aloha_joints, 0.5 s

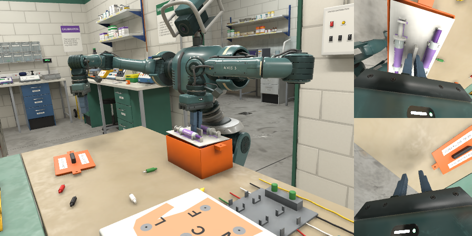R joints 109 53 -103 96 -79 91 -98, 479 -283 167, -1 0 -100, 65 76 -1, 30. L joints 93 71 -87 134 93 -90 -37, 333 249 127, 5 -4 -100, 98 -17 5, 7. Torso joints 383. Base. Camera 971 850 383, -66 -71 -24, -72 69 -7
[1.624, 1.241, -1.520, 2.335, 1.632, -1.571, -0.646, 0.07, 1.894, 0.931, -1.799, 1.674, -1.377, 1.592, -1.712, 0.27, 0.383, 0.000, 0.000, 0.000]

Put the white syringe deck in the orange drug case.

[1.606, 1.268, -1.528, 2.350, 1.606, -1.551, -0.659, 0.00, 1.895, 0.931, -1.799, 1.674, -1.377, 1.592, -1.711, 0.27, 0.383, 0.000, 0.000, 0.000]
